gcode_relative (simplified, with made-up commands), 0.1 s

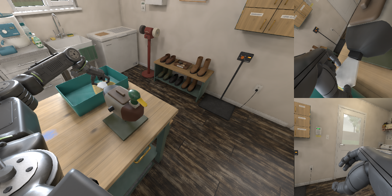R 487 -412 1079, 79 7 -61, 45 -75 48, 34, tips 12 16 104, 20 62 105, 5 62 105, -8 33 55, -18 32 50. L 508 533 1066, 4 4 -100, -71 71 0, 29, tips 11 -12 93, 13 -71 93, 5 -38 52, -9 -36 47, -18 -35 43. Base. Head 27 42. Camera 127 39 1473, 66 33 -68, 45 -89 0

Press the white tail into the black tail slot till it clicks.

T1 G91 G1 X0.0 Y0.0 Z0.0 A0.0 B0.0 C0.0 S33.5
T2 G91 G1 X-0.6 Y-1.1 Z0.8 A0.0 B0.0 C0.0 S14.8
